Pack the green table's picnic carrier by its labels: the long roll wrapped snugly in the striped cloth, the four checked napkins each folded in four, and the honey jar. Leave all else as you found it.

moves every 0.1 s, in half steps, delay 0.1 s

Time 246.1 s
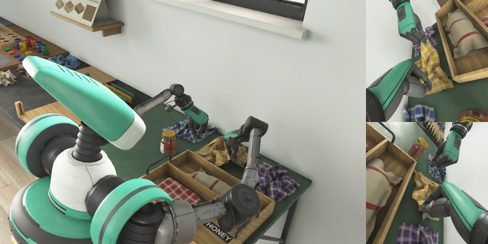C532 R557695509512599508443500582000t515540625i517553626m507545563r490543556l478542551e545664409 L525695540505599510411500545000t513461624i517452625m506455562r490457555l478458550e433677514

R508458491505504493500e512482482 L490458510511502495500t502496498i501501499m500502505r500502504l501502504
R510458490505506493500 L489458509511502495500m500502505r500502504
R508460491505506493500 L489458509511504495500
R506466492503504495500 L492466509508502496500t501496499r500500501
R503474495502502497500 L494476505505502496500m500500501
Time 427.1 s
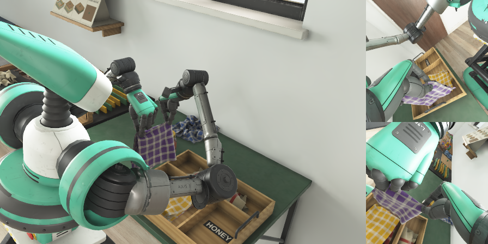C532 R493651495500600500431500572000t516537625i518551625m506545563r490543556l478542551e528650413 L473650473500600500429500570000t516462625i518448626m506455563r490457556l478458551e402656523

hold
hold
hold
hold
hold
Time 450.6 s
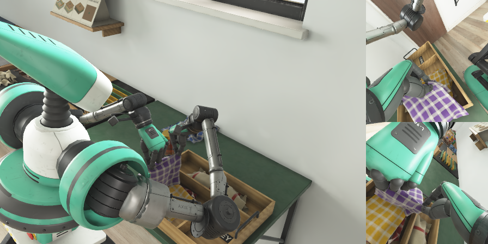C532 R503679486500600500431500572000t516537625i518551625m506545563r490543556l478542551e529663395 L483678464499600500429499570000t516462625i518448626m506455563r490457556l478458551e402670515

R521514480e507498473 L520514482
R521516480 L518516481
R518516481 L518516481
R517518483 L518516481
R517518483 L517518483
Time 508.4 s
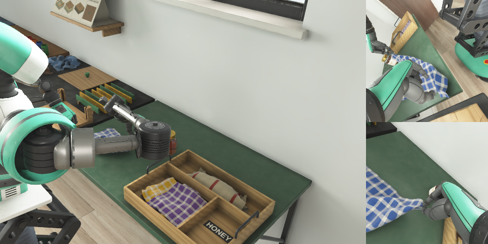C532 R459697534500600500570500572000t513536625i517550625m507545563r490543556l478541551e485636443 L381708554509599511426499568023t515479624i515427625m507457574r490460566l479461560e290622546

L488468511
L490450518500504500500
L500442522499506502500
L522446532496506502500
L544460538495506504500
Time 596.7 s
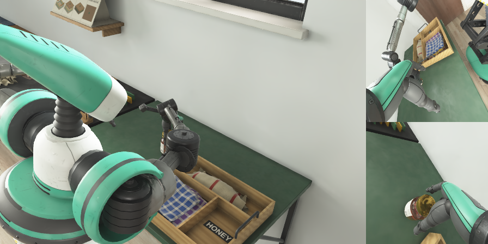C532 R493700543500600500520500598096t515488623i524601626m506606625r490540566l479539559e506639437 L431665515506599512413500549071t515512623i515396624m506456574r490460566l479461560e336612484

R500512500
R501512498
hold
hold
hold
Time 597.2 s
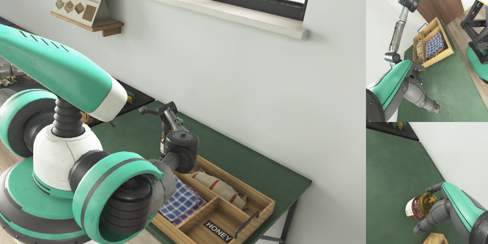C532 R493702543500600500520500598096t515488623i524601626m506606625r490540566l479539559e505640437 L431665515506599512413500549071t515512623i515396624m506456574r490460566l479461560e336612484

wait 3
Rt500504501i500499499m500495500
Rt500505501i500498499
Rt500504501i500499499m500495500
Rt500507501m500495500
Rt500506500i500497499m500495500
Ri500494500m500495500
Rt500504500i500494500m500495500
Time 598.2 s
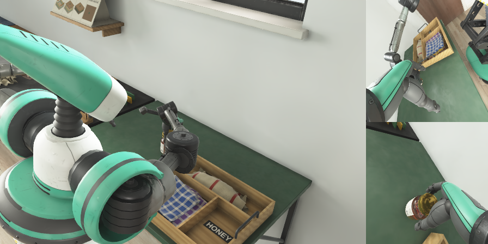C532 R493702543500600500520500598087t515496625i523598625m506598625r490540566l479539559e505640437 L431665515506599512413500549071t515512623i515396624m506456574r490460566l479461560e336612484

Rt500505500i500494500m500495500
Rt500506500i500494500m500495500
Rt500505500i500494500m500495500
Rt500505500i500494500m501495500
Rt500505500i500494500m501495500
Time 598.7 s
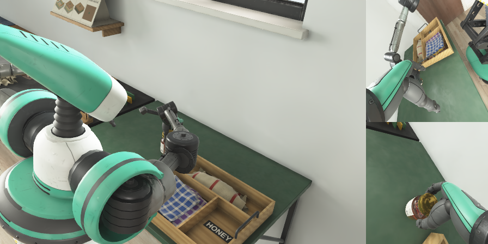C532 R493702543500600500520500598071t515504624i523588625m506591625r490540566l479539559e505640437 L431665515506599512413500549071t515512623i515396624m506456574r490460566l479461560e336612484

Rt500505500i500494500m500495500
Rt500505500i500499500m500495500
Rt500505500m500495500
Rt500499500m500495500
Rt500502500i500498500m500499500
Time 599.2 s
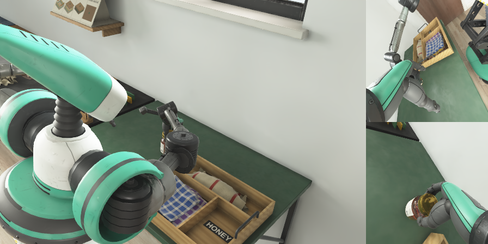C532 R493702543500600500520500598060t515510624i523584625m506584625r490540566l479539559e505640437 L431665515506599512413500549071t515512623i515396624m506456574r490460566l479461560e336612484

Rt501516499i500491500m500493499r500501498l500500499
R500500500t502530495i499485499m500487497r500500497l500500497
Rt502536492i499482498m499484496
Rr500500497
Rt503536492i498481498m499482496r500500497l501501498
Ri498481497m500482496l501501498
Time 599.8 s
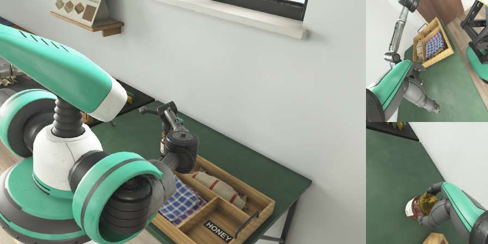C532 R493702543500600500520500598055t514512624i524582625m506582625r490540562l479539556e505640437 L431665515506599512413500549071t515512623i515396624m506456574r490460566l479461560e336612484

Rr500500497l501501498
Rl500500498
hold
Rt504536491r500501497l500500498
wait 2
Rr499501499l500501499
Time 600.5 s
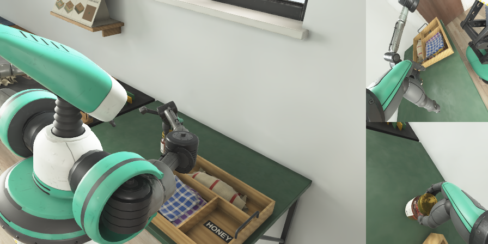C532 R493702544500600500520500598055t515512624i524582625m506582625r490541557l479540552e505640437 L431665515506599512413500549071t515512623i515396624m506456574r490460566l479461560e336612484

hold
hold
Rr500502499l500501499
hold
hold
hold
hold
hold
hold
hold
hold
hold
Rt502535491
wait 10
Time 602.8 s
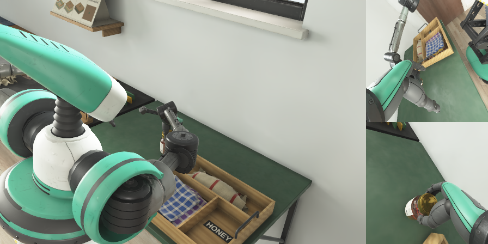C532 R493702543500600500520500598054t516512624i524582625m506582625r490543556l478542551e505640437 L431665515506599512413500549071t515512623i515396624m506456574r490460566l479461560e336612484

L500500500
hold
hold
Rt501535491i498481497
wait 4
R503498499
R503494499
R503486499
R500480500
R498478499t502537490i498478496m501481495
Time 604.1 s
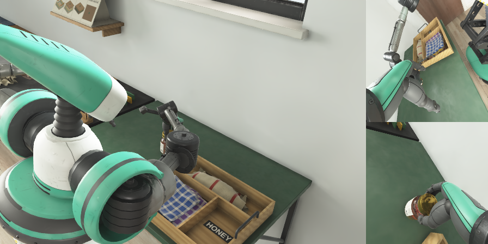C532 R493701543500600500520500598052t514514624i523581625m506580625r490543556l478542551e506640436 L431665516506599512413500549071t515512623i515396624m506456574r490460566l479461560e336612484

R497478498i498478496m501481495
R498474499
R499476497500502500500
R499478497t505536490m499482495
R499482497500500500500
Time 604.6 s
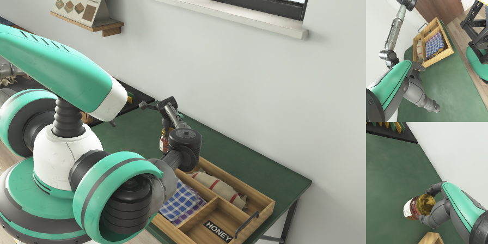C532 R493696543500600500520500598048t512516624i524579625m507578625r490543556l478542551e507638436 L431665516506599512413500549071t515512623i515396624m506456574r490460566l479461560e336612484

R498488499
hold
Rt506536490
hold
hold
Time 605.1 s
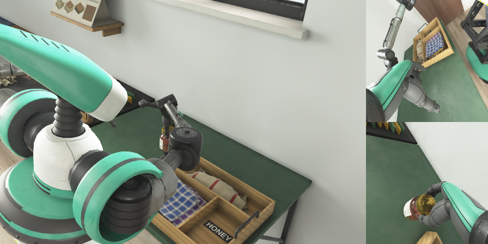C532 R493694543500600500520500598048t513516624i524579625m506578625r490543556l478542551e508637436 L431665516506599512413500549071t515512623i515396624m506456574r490460566l479461560e336612484

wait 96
Rt503536490m500482494
hold
hold
hold
hold
hold
hold
hold
hold
hold
R501482498
R499468497500498500500
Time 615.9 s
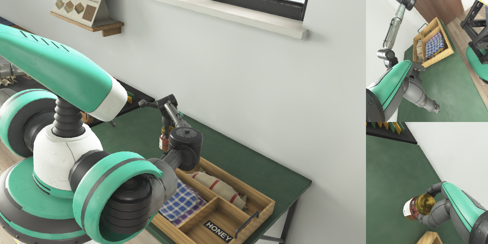C532 R493694543500600500520500598048t515515624i523579625m506578625r490543556l478542551e508637436 L431665516506599512413500549071t515512623i515396624m506456574r490460566l479461560e336612484

R500452493500496500500
R501444488500496500500
R504438481500496500500
R505442475500494500500
R512446469500494500500
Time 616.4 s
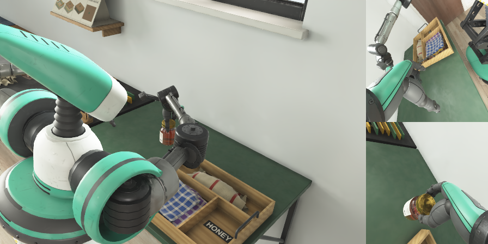C532 R493683541500600500518500598048t515515624i523579625m506578625r490543556l478542551e513632434 L431665516506599512413500549071t515512623i515396624m506456574r490460566l479461560e336612484

R517456461499494502500
R521462456499494502500
R521468451500494500500
R521476449500494500500
R523482445
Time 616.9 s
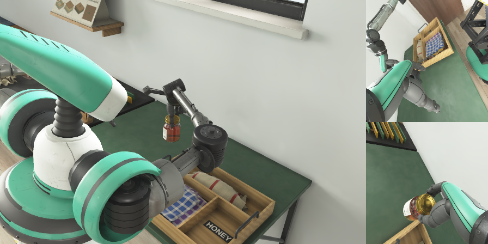C532 R497674532500600500513500599048t515515624i523579625m506577625r490543556l478542551e525628426 L431665516506599512413500549071t515512623i515396624m506456574r490460566l479461560e336612484

R523490445499494502500
R523494445499494502500e541498451
R523498445499494502500e538498451
R525496447500494500500e534498453
R524496444498494499500e532502449
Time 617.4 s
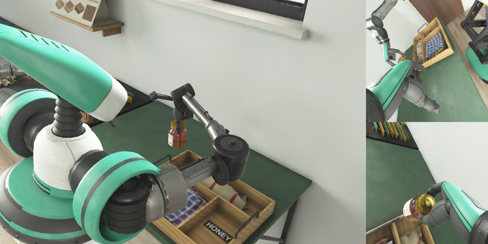C532 R504671516500600500507500600048t515515624i523579625m506577625r490543556l478542551e536628413 L431665516506599512413500549071t515512623i515396624m506456574r490460566l479461560e336612484

R524494444498494499500e530502445
R523496445499494502500e527502446
R522496447e526502445
R523496445500496500500e523500445
R523496445498496499500e520500446
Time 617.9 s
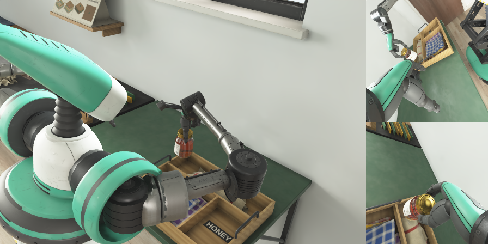C532 R510671502500600500502500600048t515515624i523579625m506577625r490543556l478542551e544629399 L431665516506599512413500549071t515512623i515396624m506456574r490460566l479461560e336612484

R521496444498496499500e519500445
R520496443499496502500e515500443
R521496444499496502500
R520496446500496500500
R519502445500496500500
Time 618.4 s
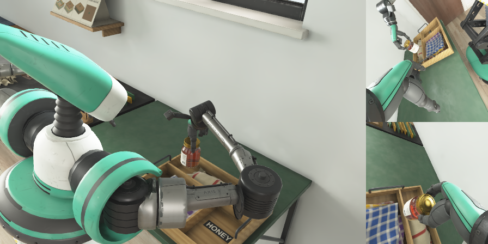C532 R517671487500600500499500600048t515515624i523579625m506577625r490543556l478542551e549630384 L431665516507599512413500549071t515512623i515396624m506456574r490460566l479461560e336612484

R520500443
R520498443498498499500
R519498445498496499500
R519500445
R520502443499496502500
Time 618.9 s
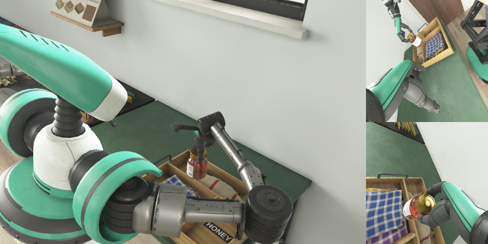C532 R522672473501600500496500600048t515515624i523579625m506577625r490543556l478542551e550631368 L431665515506599512413500549071t515512623i515396624m506456574r490460566l479461560e336612484

R518502442
R519500445500498500500
R519502445500496500500
R517502444
R517502444499496502500
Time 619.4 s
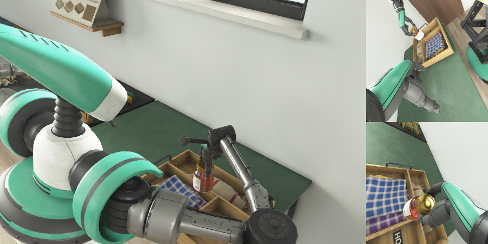C532 R527674458500600500493500600048t515515624i523579625m506577625r490543556l478542551e547631351 L431665515506599512413500549071t515512623i515396624m506456574r490460566l479461560e336612484

R517504444
R517506444498498499500
R517506444498498499500
R517506444500498500500
R514508444500496500500
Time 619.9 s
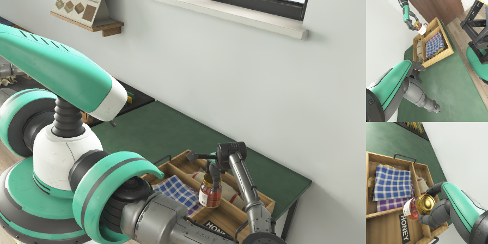C532 R532676443500600500490500600048t515515624i523579625m506577625r490543556l478542551e541629335 L431665515506599512413500549071t515512623i515396624m506456574r490460566l479461560e336612484

R513512446
R512520450499496502500
R509534465
R505544482
R500542493498500499500
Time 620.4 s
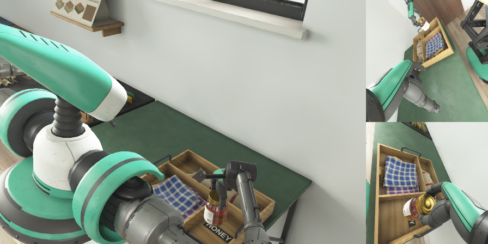C532 R535681430500600500487500599048t515515624i523579625m506577625r490543556l478542551e532627323 L431665515506599512413500549071t515512623i515396624m506456574r490460566l479461560e336612484

R498530499
R497514501
hold
hold
hold
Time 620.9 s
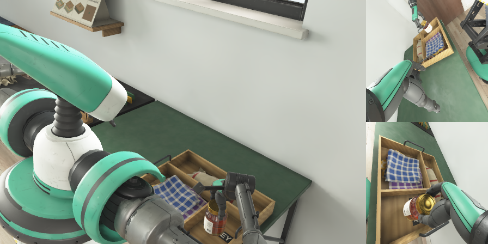C532 R535689429500600500487500599048t515515624i523579625m506577625r490543556l478542551e532628323 L431665515506599512413500549071t515512623i515396624m506456574r490460566l479461560e336612484

hold
hold
hold
hold
hold
hold
hold
hold
hold
hold
hold
hold
hold
Rt504536491i498478495
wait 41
R500498500
R500502500
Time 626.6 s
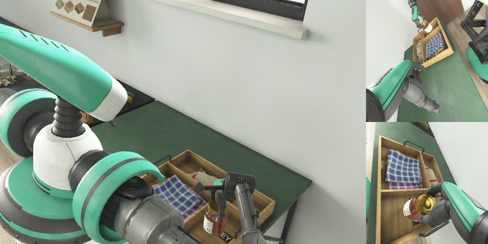C532 R535689429500600500487500599048t515515625i524578625m506577625r490543556l478542551e532628323 L431665515506599512413500549071t515512623i515396624m506456574r490460566l479461560e336612484

R499506502
R499508502t505537489
R499508502
R498508499
R498508499
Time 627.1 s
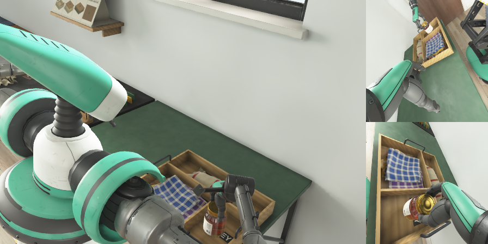C532 R535691429500600500487500599048t516515625i524579625m506577625r490543556l478542551e533628323 L431665515506599512413500549071t515512623i515396624m506456574r490460566l479461560e336612484

R497506501
R499506502t503536490i497478495
R499508502
R497508501
R498504499
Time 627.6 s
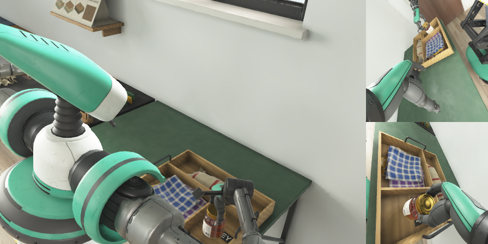C532 R535694430500600500487500599048t516515625i523579625m506577625r490543556l478542551e533629324 L431665515506599512413500549071t515512623i515396624m506456574r490460566l479461560e336612484

R498502499
R500502500
R500502500
R500502500t502536490
hold
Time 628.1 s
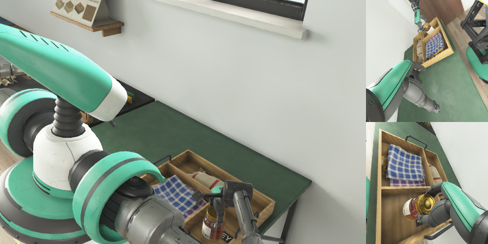C532 R535696429500600500487500599048t516515625i523579625m506577625r490543556l478542551e534629324 L431665515506599512413500549071t515512623i515396624m506456574r490460566l479461560e336612484

R500500500
R500502500
R498502499
R500496500
R500496500
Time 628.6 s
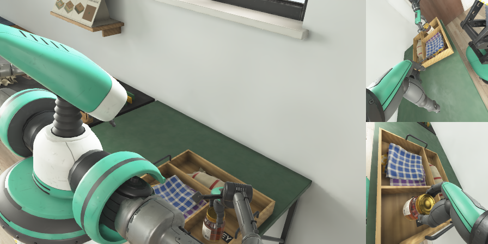C532 R535697430500600500487500599048t516515625i523579625m506577625r490543556l478542551e534629324 L431665515506599512413500549071t515512623i515396624m506456574r490460566l479461560e336612484

Rt501536490m501483495
hold
hold
hold
hold
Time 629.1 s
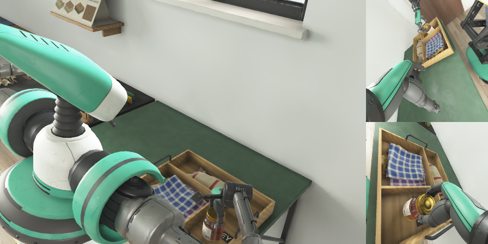C532 R535697430500600500487500599048t514515625i523579625m507577625r490543556l478542551e534629324 L431665515506599512413500549071t515512623i515396624m506456574r490460566l479461560e336612484

hold
hold
hold
hold
hold
hold
hold
hold
hold
hold
Rt504536490i498479495
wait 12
Rt505536490m499483494
hold
hold
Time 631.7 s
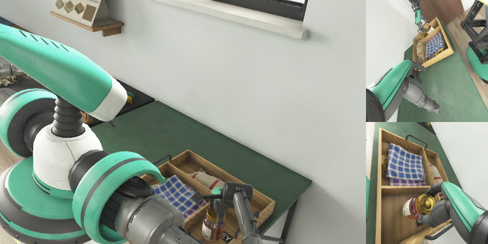C532 R535697430500600500487500599048t515515625i523578625m507577625r490543556l478542551e534629324 L431665515506599512413500549071t515512623i515396624m506456574r490460566l479461560e336612484

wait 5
R498498499
R498500499
R500500500
Rt502536490
hold
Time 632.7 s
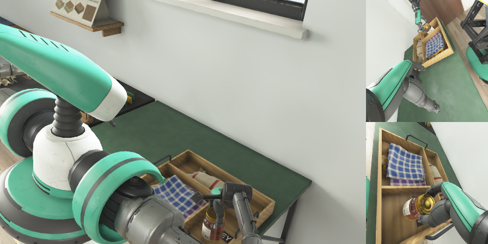C532 R535697429500600500487500599048t517515625i523578625m507577625r490543556l478542551e534629324 L431665515506599512413500549071t515512623i515396624m506456574r490460566l479461560e336612484

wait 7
Rt501536490
hold
hold
hold
hold
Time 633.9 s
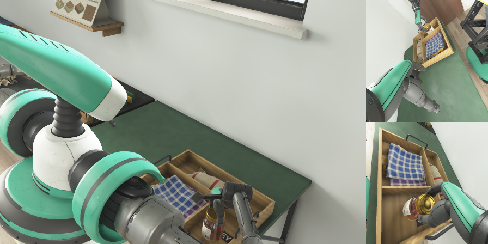C532 R535697429500600500487500599048t515515625i523578625m507577625r490543556l478542551e534629324 L431665515506599512413500549071t515512623i515396624m506456574r490460566l479461560e336612484

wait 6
R500500500
hold
hold
hold
hold
hold
R500496500
hold
hold
hold
Rt503535491i499481496m500484495
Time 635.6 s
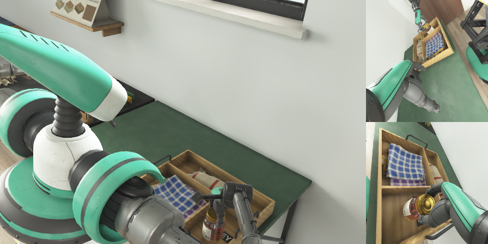C532 R535697429500600500487500599048t514515625i523578625m507577625r490543556l478542551e534629324 L431665515506599512413500549071t515512623i515396624m506456574r490460566l479461560e336612484

R500500500t501517497i499491499m500492498
Rt500499500i499500500m499500500
Ri499501500m500501500
Rt500499500i500502500m500502500
Rt500499500i500502500m500503500
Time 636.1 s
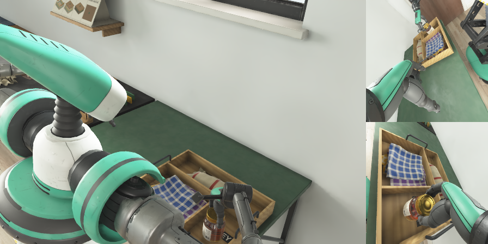C532 R535697429500600500487500599051t514512625i523579625m506577625r490543556l478542551e534629324 L431665515506599512413500549071t515512623i515396624m506456574r490460566l479461560e336612484

Rt500498500i500504500m500504500
Rt501492499i500509500m500509500r500499502l500499501
Rt501488499i500513500m500513500r500498506l501498505
Rt501484499i500513500m500516500r500498504l500498504
Rt500491500i500510500m500510500r500499507l501498506
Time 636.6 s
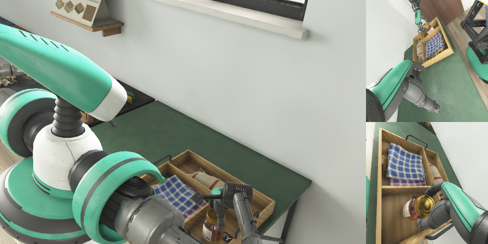C532 R535697429500600500487500599073t515502624i523591625m506589625r490542559l478540553e534629324 L431665515506599512413500549071t515512623i515396624m506456574r490460566l479461560e336612484

Rt500497500i501504500r500499505
Rr500499505l501500504
Rr500500502l500500502
Rr500500501
hold
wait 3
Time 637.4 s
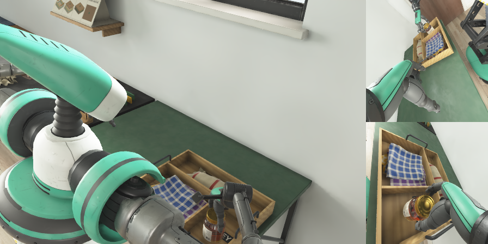C532 R535698429500600500487500599086t515496624i524597625m507597625r490540566l478539559e534629324 L431665515506599512413500549071t515512623i515396624m506456574r490460566l479461560e336612484

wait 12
R499488502t500498500i500502500m500503500
R499476502t500493499i499505500m500508500
R500458500t500492499i499506500m500509500
R500444500i500505499
R500438500i500504499
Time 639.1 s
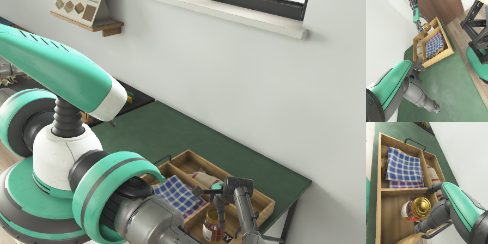C532 R535691430500600500487500599096t515489623i523603625m507604625r490540566l478539559e533628324 L431665515506599512413500549071t515512623i515396624m506456574r490460566l479461560e336612484

R499438497
R503440492500498500500
R505440486501494498500
R510444475501494498500
R513450467499494497500
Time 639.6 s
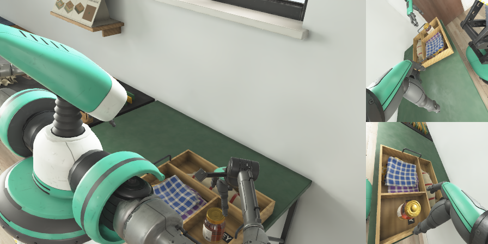C532 R536675427501600500485500599096t515488623i524606624m507606625r490540566l478539559e531626321 L431665515506599512413500549071t515512623i515396624m506456574r490460566l479461560e336612484

R516456460499494497500
R518460456499494497500
R520464453501494496500
R521470451501494496500
R523474448501494496500e463500472
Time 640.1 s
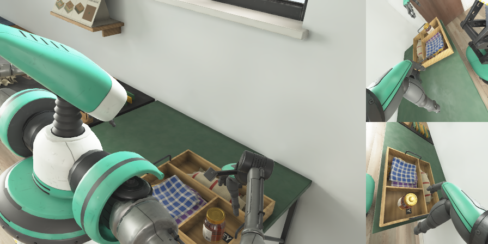C532 R540664416505600501480500598096t515488623i524606624m507606625r490540566l478539559e523623313 L431665515506599512413500549071t515512623i515396624m506456574r490460566l479461560e336612484

R523476448502494494500
R523480445501494496500
R523484445501494496500
R521490456
R514494469499498497500
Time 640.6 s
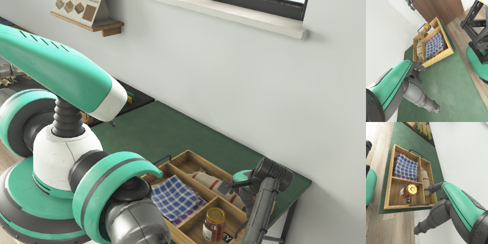C532 R546659404509600503475499597096t515488623i524606624m507606625r490540566l478539559e512622306 L431665515506599512413500549071t515512623i515396624m506456574r490460566l479461560e336612484

R509496484
hold
hold
hold
hold
